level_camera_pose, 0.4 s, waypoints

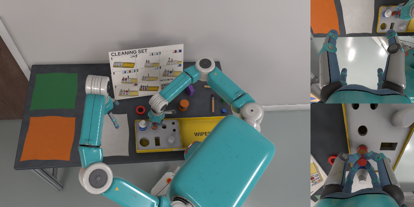R 99 1267 589, 1 100 0, -64 0 -77, 13, tips 0 -13 122, 13 0 122, 0 13 121, -13 0 121. L -132 945 463, 0 100 0, 66 0 75, 126, tips 0 73 123, 73 0 123, 0 -73 123, -73 0 123. Base. Camera 2167, 7 87 48, 100 -8 0
R525817397501600500436500423013t500500500i500500500m500500500r500500500 L467736366500600500566500575126t500500500i500500500m500500500r500500500 B500500500

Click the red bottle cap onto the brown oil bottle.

R525818397501600500436500423000t500531475i460500462m500460462r539501462
